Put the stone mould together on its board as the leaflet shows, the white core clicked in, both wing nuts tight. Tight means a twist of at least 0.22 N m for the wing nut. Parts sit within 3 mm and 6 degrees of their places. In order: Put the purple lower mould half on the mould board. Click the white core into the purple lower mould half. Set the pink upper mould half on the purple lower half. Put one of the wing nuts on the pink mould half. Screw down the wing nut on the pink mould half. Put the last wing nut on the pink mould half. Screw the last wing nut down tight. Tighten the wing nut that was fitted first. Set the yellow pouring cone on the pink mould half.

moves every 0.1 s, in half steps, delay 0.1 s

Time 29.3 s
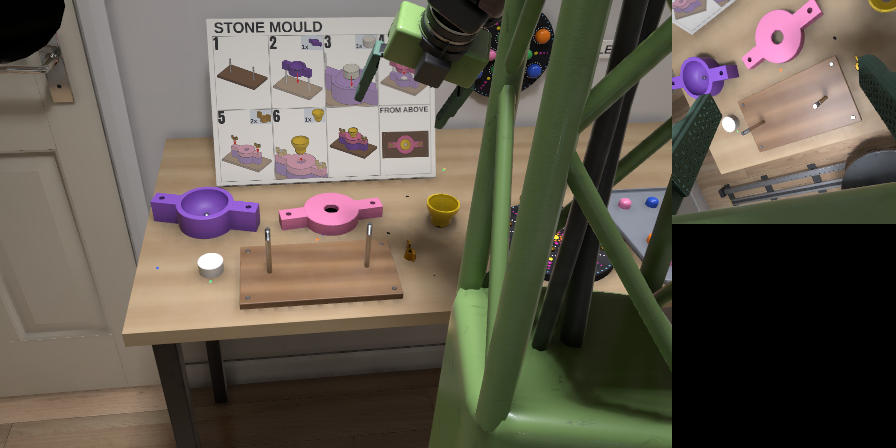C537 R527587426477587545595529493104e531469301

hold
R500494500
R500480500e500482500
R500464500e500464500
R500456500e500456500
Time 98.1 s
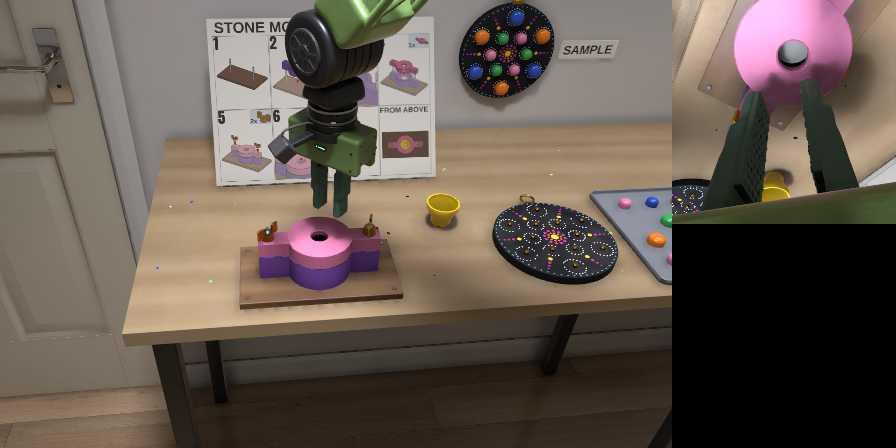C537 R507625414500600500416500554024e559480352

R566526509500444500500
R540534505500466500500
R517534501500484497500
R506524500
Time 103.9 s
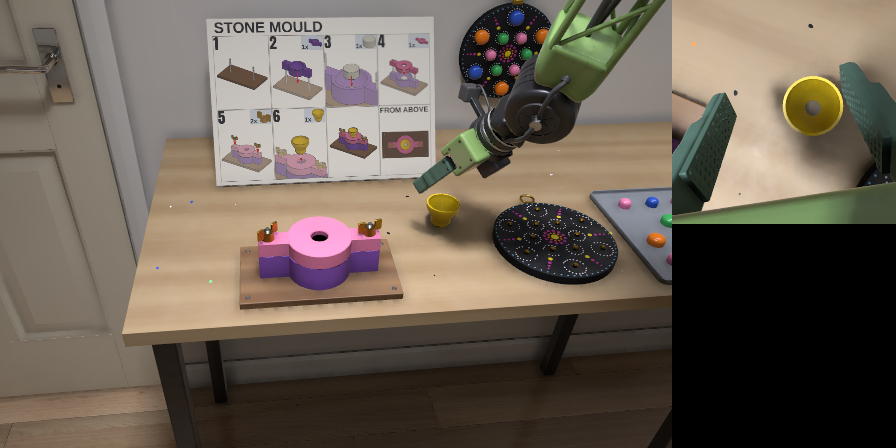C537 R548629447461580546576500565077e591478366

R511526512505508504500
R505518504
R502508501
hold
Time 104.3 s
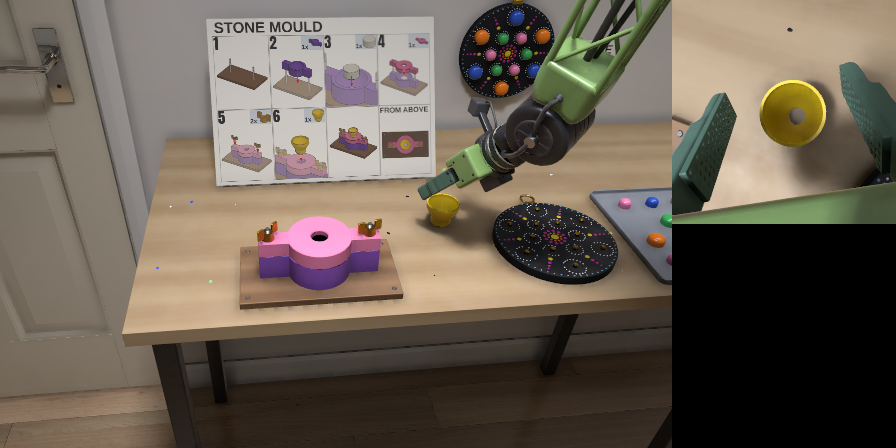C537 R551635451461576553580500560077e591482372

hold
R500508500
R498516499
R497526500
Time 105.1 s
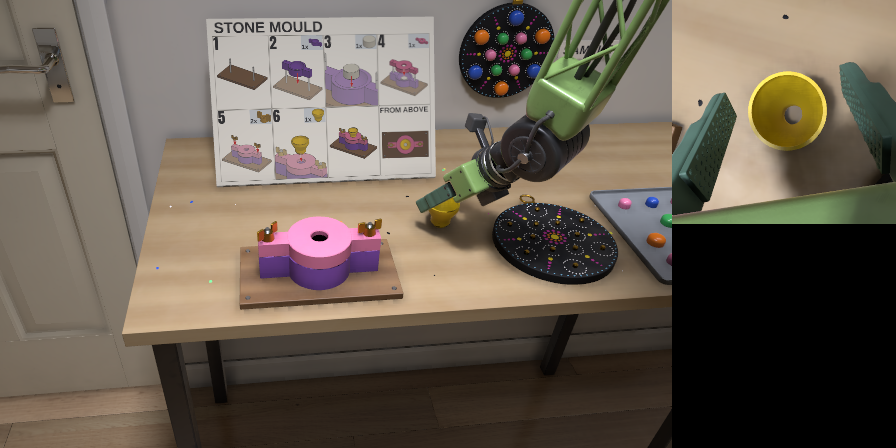C537 R551642451461576553580500560077e589486378

R501514498
hold
hold
R499500502
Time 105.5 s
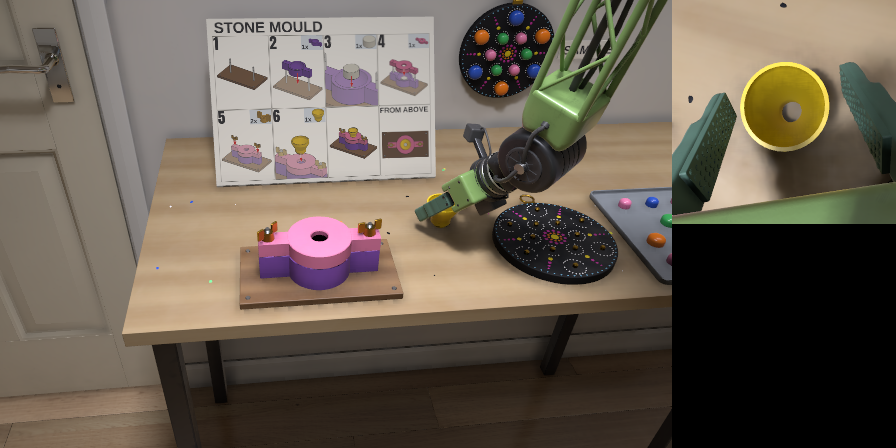C537 R551645450461576553580500560077e588488381

hold
hold
hold
R500500500500500500475
hold
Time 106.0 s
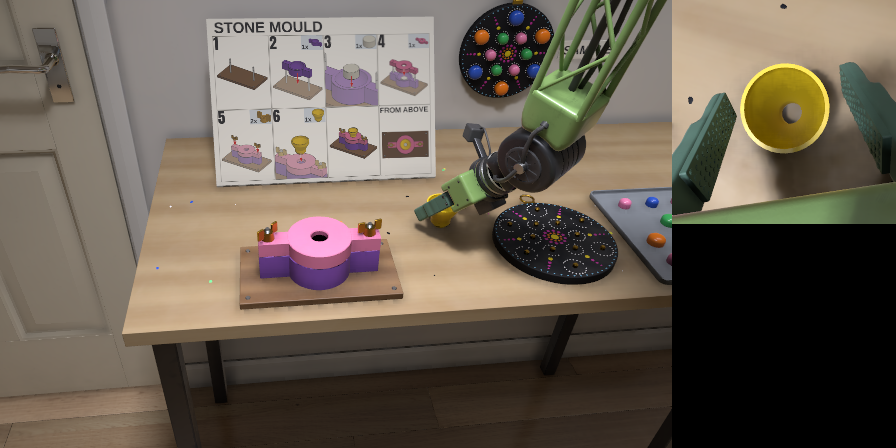C537 R551645451461576553580500560077e588488381

hold
hold
hold
hold
R500492500500500500496
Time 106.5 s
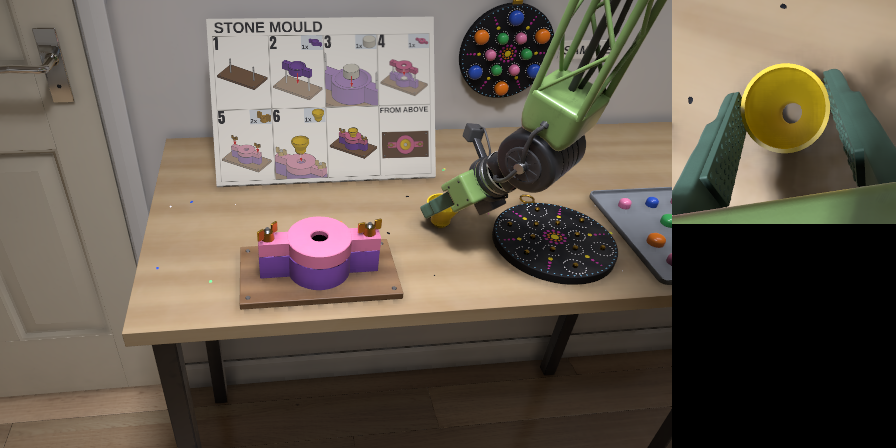C537 R551645451461576553580500560055e588488381

R498478499
R485462487500494500500
R459452471500488500500
R435450459500482500500
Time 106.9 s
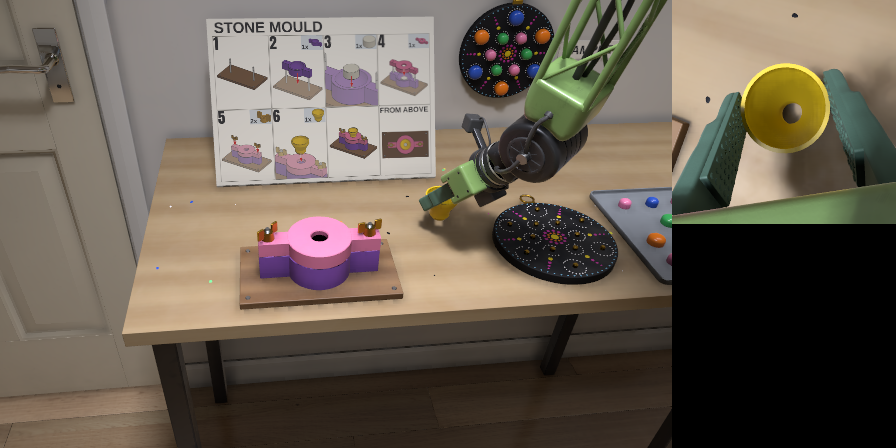C537 R548639449459576551578500562055e588485377

R420452449500478500500
R413456442500476500500
R411458438500474500500
R410462440500474500500
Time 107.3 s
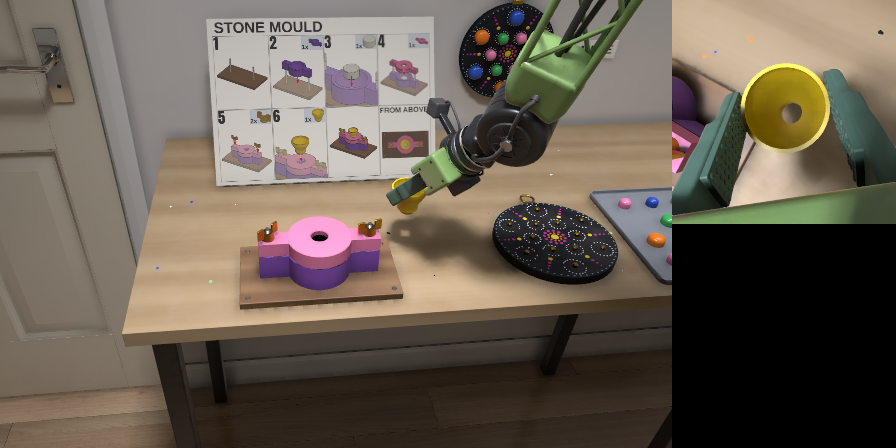C537 R531629437452576544567499574055e584478364

R410466440499474502500
R408470438499472502500
R408474435499472502500
R414484441500476500500
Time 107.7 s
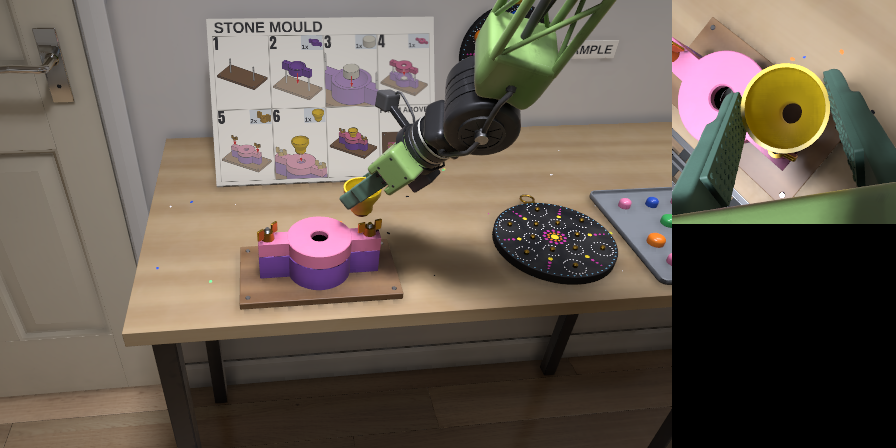C537 R511622423444576534551500586055e578475353

R429498453500480500500
R453510468499486502500
R480518486
R497514497
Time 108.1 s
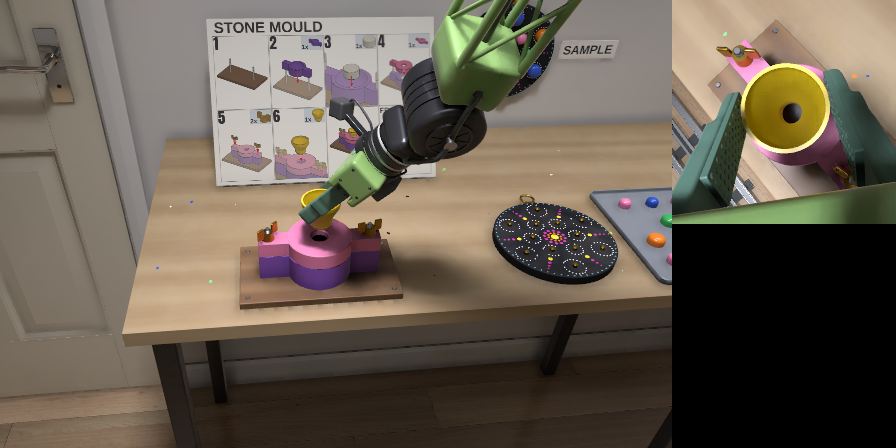C537 R497622414440576526540500592055e572475349

R502508501
hold
hold
hold
R502504501
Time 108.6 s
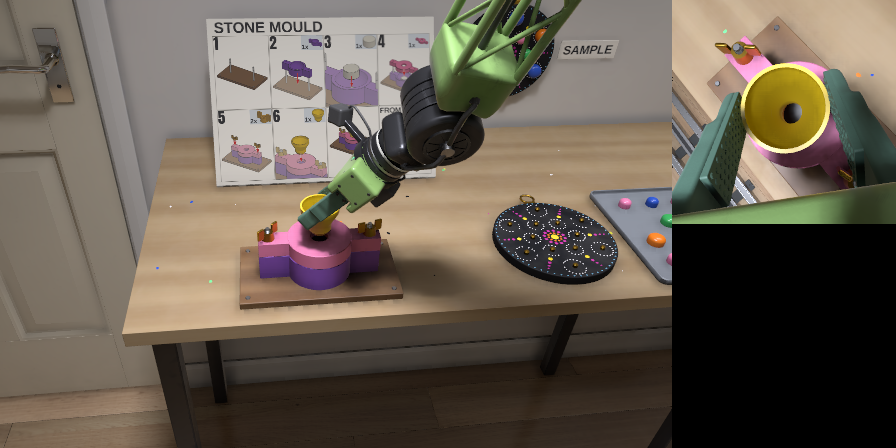C537 R497623414440576526540500592055e570476351

R502510501
R500518500
R500520500
R499516502
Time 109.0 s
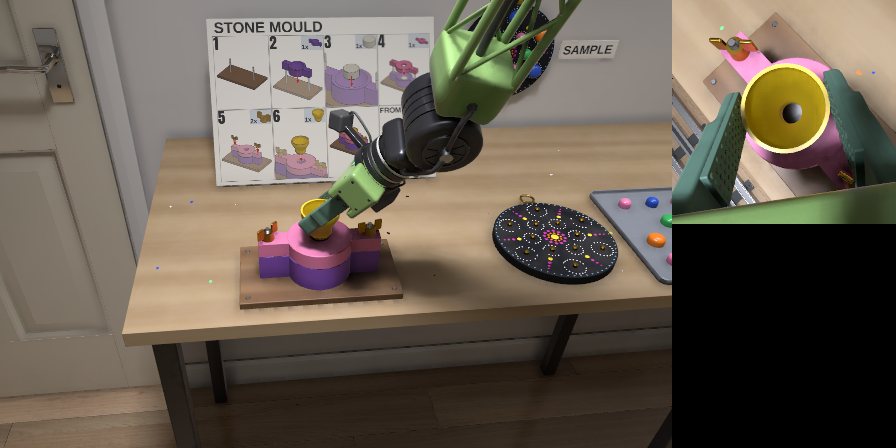C537 R498626414440576526540500592055e569477352

R500512500
R500508500
hold
hold
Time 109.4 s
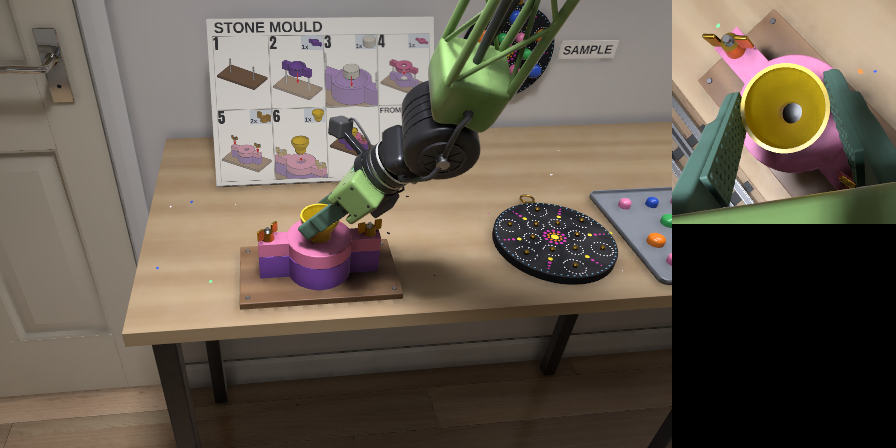C537 R498628415440575526540500592055e568478354

R500502500500500497521
hold
R500502500500500500500
hold
hold
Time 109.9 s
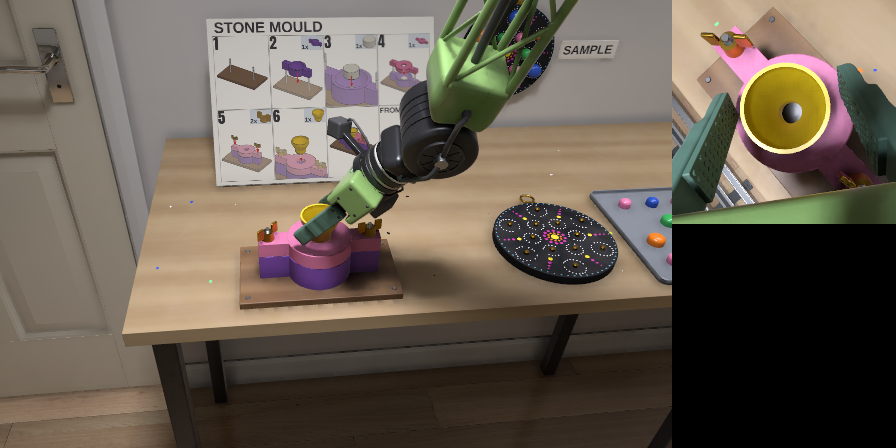C537 R498628415440576526540500592076e568478354

hold
R500494500
R503486500
R507474498
R510460495
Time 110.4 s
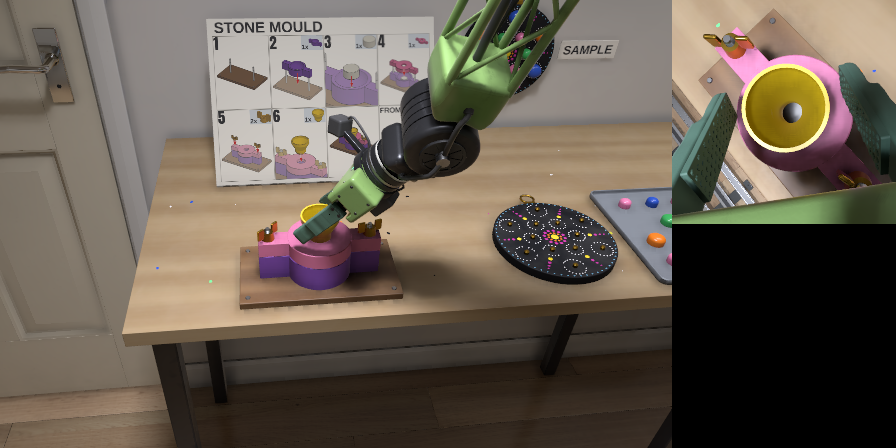C537 R498627415440576526540500592076e569478353

R514446493
R521438491
R526434488
R531428485
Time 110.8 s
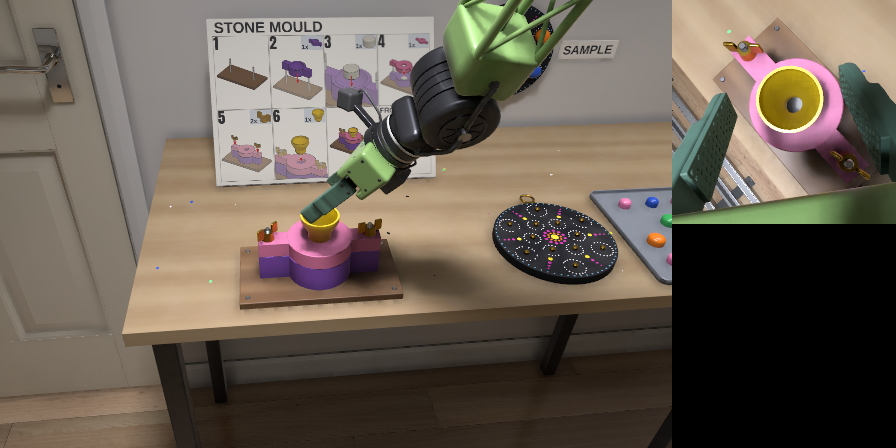C537 R501616413440576526540500592076e576472345

R534426484
R536428486
R529440488
R518456491
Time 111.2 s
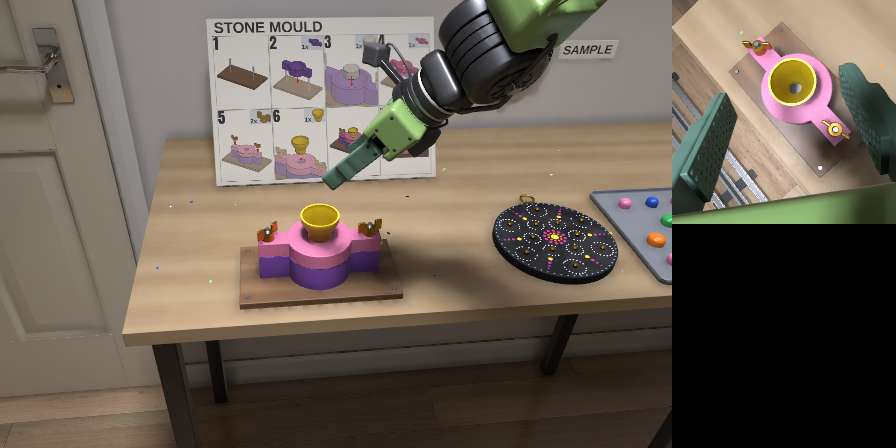C537 R508600410440576526540500592076e588464331

R508476496
R504490498
hold
hold
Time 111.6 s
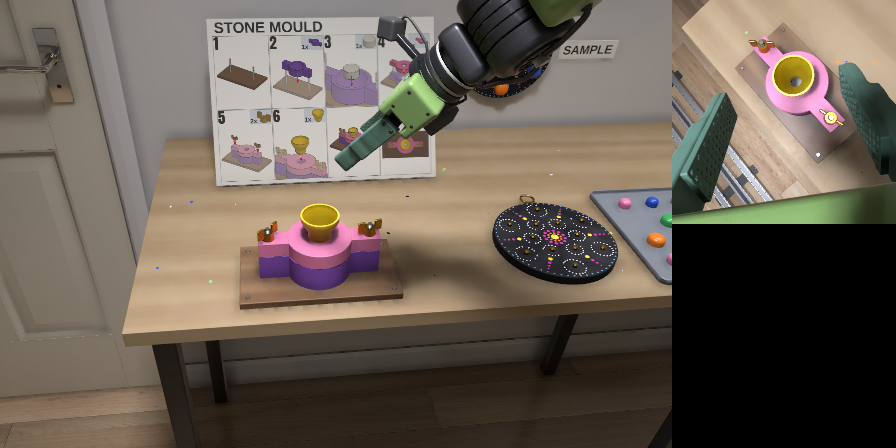C537 R511593409440576526540500592076e592462325

hold
hold
hold
hold
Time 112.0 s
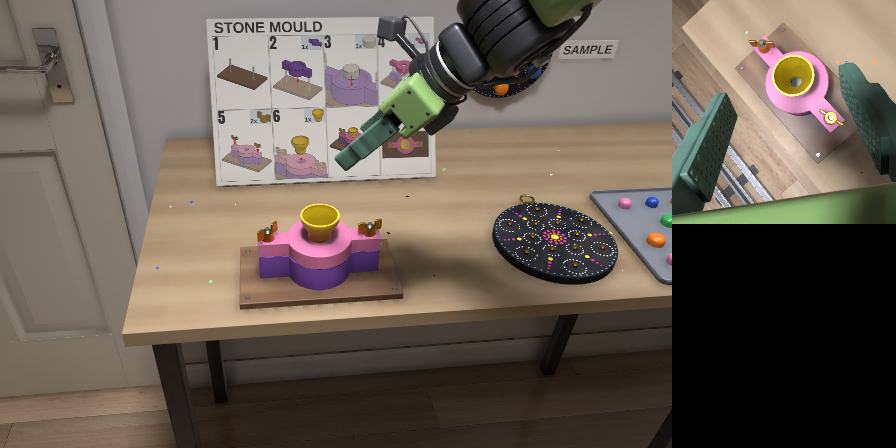C537 R511593409440576526540500592076e592462325

hold
hold
hold
hold
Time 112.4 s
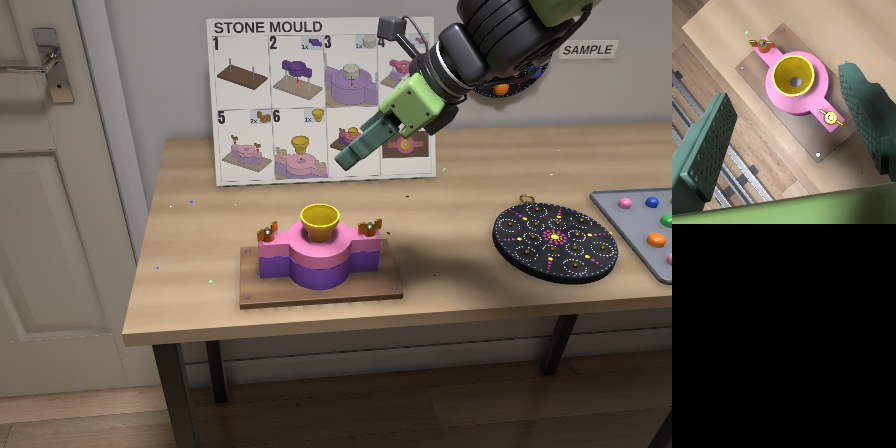C537 R511593409440576526540500592076e592462325

done
